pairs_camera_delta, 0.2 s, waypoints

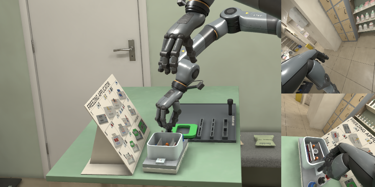R 112 119 1732, 7 95 29, -89 19 -41, 16, tips 17 31 123, 25 63 124, 6 64 124, -13 41 58. L 104 -82 1210, 7 95 30, 71 -25 66, 96, tips 17 13 122, 29 -106 123, 6 -107 125, -18 -107 121. Camera 748, -7 -95 -29

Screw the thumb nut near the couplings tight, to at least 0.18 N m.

R: position x=+0 y=+2 z=+0 rotation rx=+1.3 ry=+14.0 rz=+4.2 grip=-14 thumb thumb_x=+6 thumb_y=+40 thumb_z=-21 index index_x=-2 index_y=-21 index_z=-9 middle middle_x=+0 middle_y=-22 middle_z=-11 ring ring_x=+0 ring_y=+0 ring_z=-1 | L: position x=+0 y=+0 z=+0
